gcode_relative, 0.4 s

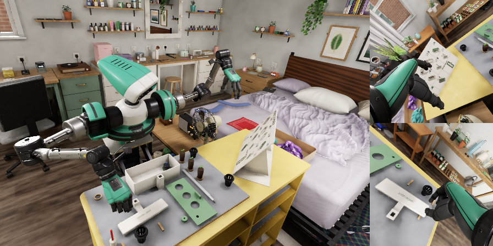R 575 -252 923, -3 6 -100, 99 14 -2, 8, tips 15 30 125, 15 63 125, 6 44 74, -10 41 66, -21 39 60. L 368 469 1168, 0 0 -100, -100 0 0, 96, tips 15 12 123, 24 -105 124, 6 -106 125, -10 -40 66, -21 -39 59. Base. Camera 1116 -424 1583, -69 54 -48, 59 80 6

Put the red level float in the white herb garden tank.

T1 G91 G1 X39.6 Y-62.1 Z-0.7 A-2.7 B-1.4 C-7.4 S8.3
